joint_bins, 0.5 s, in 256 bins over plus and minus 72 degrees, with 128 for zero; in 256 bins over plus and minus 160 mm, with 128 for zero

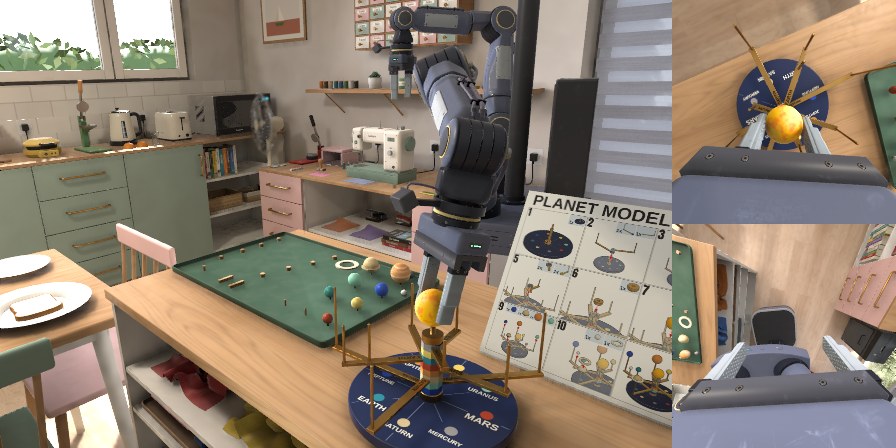R joints -19 6 15 91 -18 94 34, 353 -131 1248, 0 0 -100, 0 -100 0, 110. L joints 94 39 -24 51 35 70 -72, -42 802 1004, 15 16 -98, 72 -70 0, 49. Torso joints 577. Base. Camera -215 1416 1317, 45 -85 -29, -89 -46 -3

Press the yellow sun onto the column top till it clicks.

128 128 128 128 128 128 128 255 128 130 128 129 128 126 127 90 128 128 128 128
